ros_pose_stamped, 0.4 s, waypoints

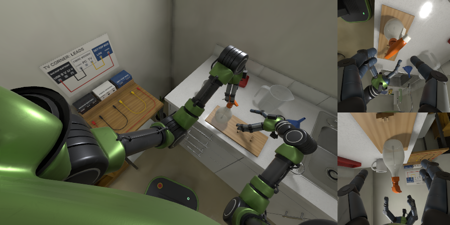R 565 -217 144, 29 71 -63, -92 39 1, 116, tips 0 -68 145, 12 66 147, -12 66 147. L 611 -105 242, -5 -29 -95, 99 -16 -1, 74, tips 0 46 146, 12 -45 147, -12 -45 147. Base. Camera 97 23 773, 48 20 -85, 37 -93 0
right_pose: {position: {x: 0.5647, y: -0.2170, z: 0.1443}, orientation: {x: -0.499, y: 0.754, z: 0.239, w: 0.354}}
right_gripper: {position: 0.1162}
right_thumb: {thumb_x: 0.0000, thumb_y: -0.0676, thumb_z: 0.1452}
right_index: {index_x: 0.0115, index_y: 0.0658, index_z: 0.1470}
right_middle: {middle_x: -0.0115, middle_y: 0.0656, middle_z: 0.1468}
left_pose: {position: {x: 0.6111, y: -0.1053, z: 0.2423}, orientation: {x: 0.753, y: 0.640, z: -0.117, w: 0.095}}
left_gripper: {position: 0.0740}
left_thumb: {thumb_x: 0.0000, thumb_y: 0.0462, thumb_z: 0.1456}
left_index: {index_x: 0.0115, index_y: -0.0447, index_z: 0.1465}
left_middle: {middle_x: -0.0115, middle_y: -0.0450, middle_z: 0.1466}
base: {forward: 0.0000, left: 0.0000, turn_left: 0.000}

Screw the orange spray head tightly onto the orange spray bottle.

right_pose: {position: {x: 0.5624, y: -0.2222, z: 0.1489}, orientation: {x: -0.496, y: 0.756, z: 0.238, w: 0.355}}
right_gripper: {position: 0.1168}
right_thumb: {thumb_x: 0.0000, thumb_y: -0.0680, thumb_z: 0.1449}
right_index: {index_x: 0.0115, index_y: 0.0658, index_z: 0.1468}
right_middle: {middle_x: -0.0115, middle_y: 0.0667, middle_z: 0.1467}
left_pose: {position: {x: 0.6126, y: -0.0963, z: 0.2678}, orientation: {x: 0.753, y: 0.640, z: -0.118, w: 0.094}}
left_gripper: {position: 0.0745}
left_thumb: {thumb_x: 0.0000, thumb_y: 0.0465, thumb_z: 0.1456}
left_index: {index_x: 0.0115, index_y: -0.0454, index_z: 0.1465}
left_middle: {middle_x: -0.0115, middle_y: -0.0454, middle_z: 0.1467}
base: {forward: 0.0001, left: 0.0000, turn_left: 0.000}
